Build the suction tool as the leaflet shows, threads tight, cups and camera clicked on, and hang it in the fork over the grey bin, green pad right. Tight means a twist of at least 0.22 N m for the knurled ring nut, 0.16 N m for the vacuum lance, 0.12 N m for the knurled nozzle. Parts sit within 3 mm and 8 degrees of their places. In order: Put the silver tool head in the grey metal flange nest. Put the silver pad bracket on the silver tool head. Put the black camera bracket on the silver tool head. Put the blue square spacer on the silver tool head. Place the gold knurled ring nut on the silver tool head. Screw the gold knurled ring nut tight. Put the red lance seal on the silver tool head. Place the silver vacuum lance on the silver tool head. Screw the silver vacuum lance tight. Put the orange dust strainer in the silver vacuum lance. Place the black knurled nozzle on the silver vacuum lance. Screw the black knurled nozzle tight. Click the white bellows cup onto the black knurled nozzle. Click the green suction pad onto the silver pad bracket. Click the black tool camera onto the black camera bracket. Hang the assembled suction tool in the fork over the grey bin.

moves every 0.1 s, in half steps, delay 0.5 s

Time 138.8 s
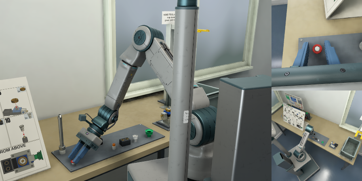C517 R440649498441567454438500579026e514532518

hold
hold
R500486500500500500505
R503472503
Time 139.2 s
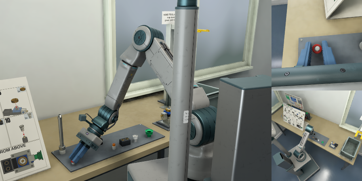C517 R440649498441567454438500579021e514532518

R514456510502504499500
R530450522501508496500
R554450542502516492500
R576456560503522488500
R590464569503526488500
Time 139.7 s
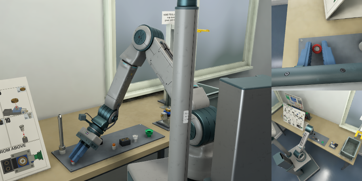C517 R440647499441567454438500579020e515530516

R594472572503528488500
R595478575502530490500
R595480575504530491500
R597484577504530491500
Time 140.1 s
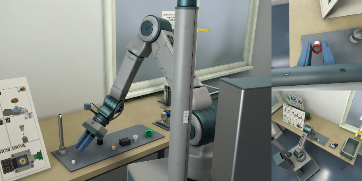C517 R450637506440570461447502585020e523520509

R597486577504530493500
R597488577503532495500
R597488577503532495500
R597490577503532497500
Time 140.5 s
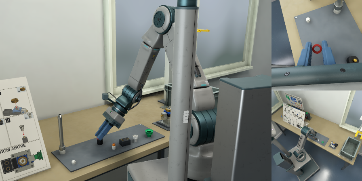C517 R468632521439575475465503594020e535512504

R596490579502532499500
R598492579504532499500
R596492579504532501500
R596494579503532503500
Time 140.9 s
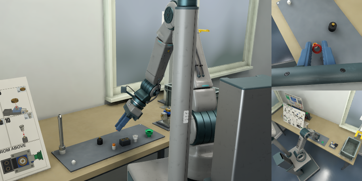C517 R488629536438578490486501599020e543509500

R596494581503532503500
R596494581503532505500
R596494581505532505500
R596496581504532507500
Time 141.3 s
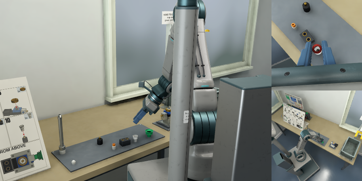C517 R507628552438578506508499600020e550508501

R595496583504532509500
R593496584503532511500
R589498583503530511500
R578500577503526511500
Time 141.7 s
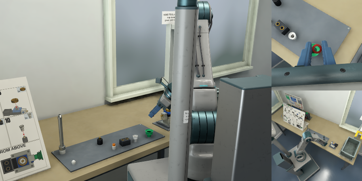C517 R526626568438576521530498595020e557510505

R562502567504522509500
R539502551504516507500
R517504533503510505500
R504502517
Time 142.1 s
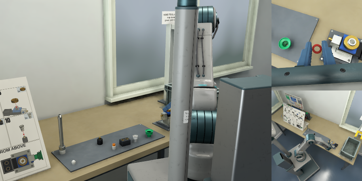C517 R544626585439571536550499587020e564515512

hold
hold
hold
R493500504
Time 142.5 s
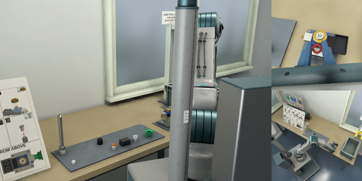C517 R553626595440567544559500581020e568520517

R486502509
R473504518500502500500
R468504523
R470506522
R482506514
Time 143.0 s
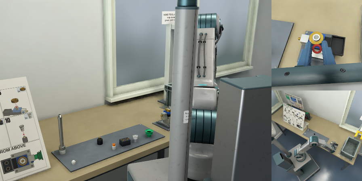C517 R553626596440567545560500580020e568520517

R492508506
R498508501
R500508500
R500508500
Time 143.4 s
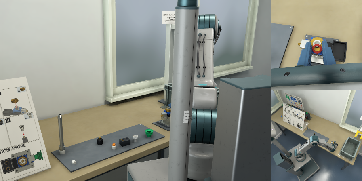C517 R549627599440567545560500580020e566521519

hold
hold
R500502500500500500514
hold
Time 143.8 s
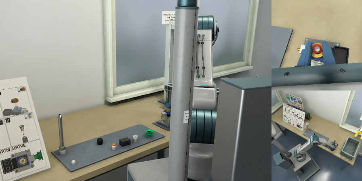C517 R546629601440567545560500580020e566522521

hold
hold
hold
hold
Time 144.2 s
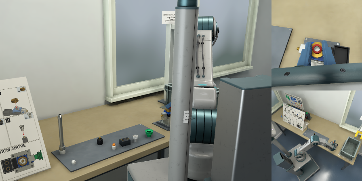C517 R546629601440566545561500580020e566523521

R505490497
R506478491500500498500
R500466482501498496500
R484460471500494492500
R459458457502488484500
R435460447503484478500
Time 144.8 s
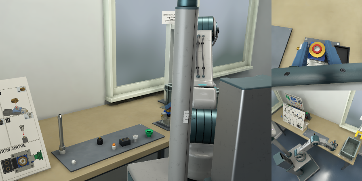C517 R547629601440566545560500580034e566522521

R418464439504480474500
R412468440504478474500
R410472439504478474500
R410474439502478474500
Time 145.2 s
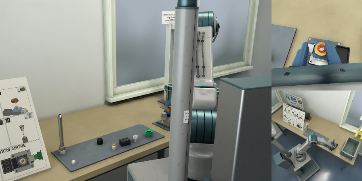C517 R544622596443570543557496582034e562516513

R407476440502476474500
R405478442502476476500
R405480442500476475500
R405480440500476475500
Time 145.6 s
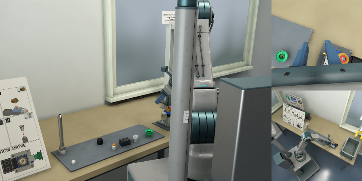C517 R529616585449577539545486588034e556509503

R405482440499474477500
R405484440499474477500
R407484442497474477500
R405484442497474479500
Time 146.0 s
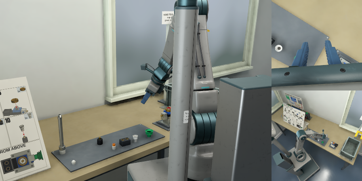C517 R509611572459585532525477594034e546503488

R405486442497472479500
R405488442497472479500
R405488444496472481500
R405490442495472480500
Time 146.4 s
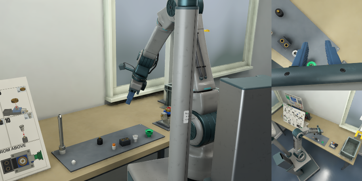C517 R490607560468591525504475597034e539502481

R405490442494472482500
R403490441494472482500
R403492441492472482500
R403494443492472482500
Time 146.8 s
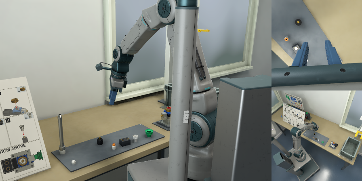C517 R471605548478596518482478596034e531503479

R403498443492472484500
R406500444491472486500
R420504450491476487500
R434508459492480490500
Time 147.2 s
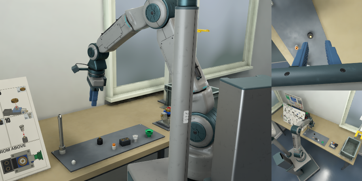C517 R452602537488599510461486591034e520507479

R455512473495486495500
R475512486497492497500
R491508496
hold
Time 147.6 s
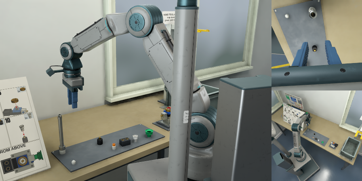C517 R433602526498600503444496583034e506515481

hold
hold
hold
R500500500
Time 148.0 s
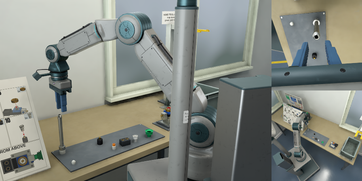C517 R427605522501600500438500579034e500519482

hold
R497502497
R495508495
R492518492
R492528492
R493536494
R497542497
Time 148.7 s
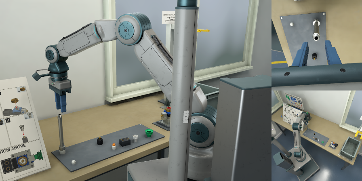C517 R427605522501600500439500579034e500519482

R500546500
R502544500
R502538500
R500526500
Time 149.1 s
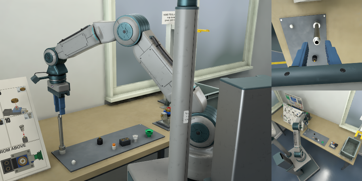C517 R425609520501600500439500579034e498521482

R500514500
hold
hold
R500500500500500502466
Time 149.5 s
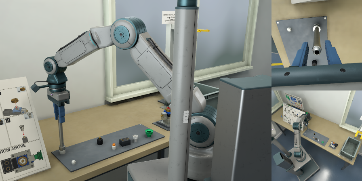C517 R425618520501600500439500579034e496523483

hold
hold
hold
hold
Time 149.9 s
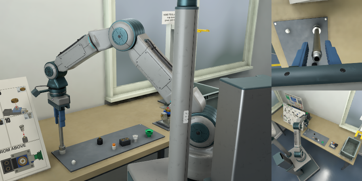C517 R425620520501600500439500579034e495524484

hold
R500492500
R500486500
R500476500
R504470501500498500500
R513458507500488500500
